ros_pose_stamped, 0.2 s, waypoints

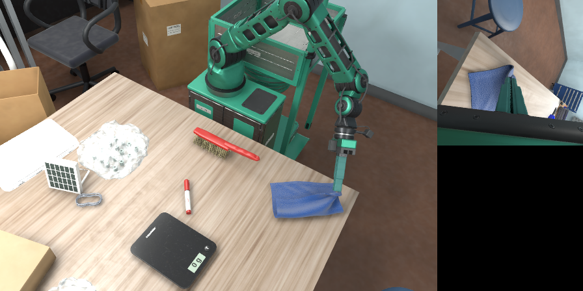R 534 566 67, 64 31 -71, 63 31 71, 2. Camera 1374 578 1046, -58 -34 -74, -55 84 5
pose: {position: {x: 0.5341, y: 0.5657, z: 0.0672}, orientation: {x: 0.489, y: 0.783, z: 0.326, w: 0.202}}
gripper: {position: 0.0019}

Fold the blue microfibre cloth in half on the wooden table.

pose: {position: {x: 0.5266, y: 0.5669, z: 0.0526}, orientation: {x: 0.457, y: 0.804, z: 0.330, w: 0.190}}
gripper: {position: 0.0000}
